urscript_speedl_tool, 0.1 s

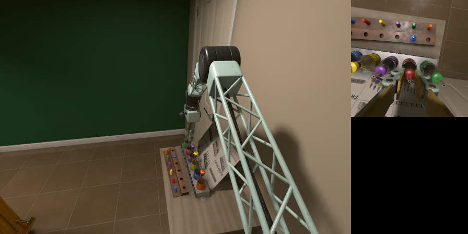R 110 759 965, 0 100 0, -16 0 99, 27. Base. Camera 967, 0 52 85, 100 0 0

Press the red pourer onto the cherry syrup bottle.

speedl(in_tool([0.000, 0.000, 0.000, 0.00, 0.00, 0.00]), a=5)
rq_move(254)
set_base([0.000, 0.000, 0.00])
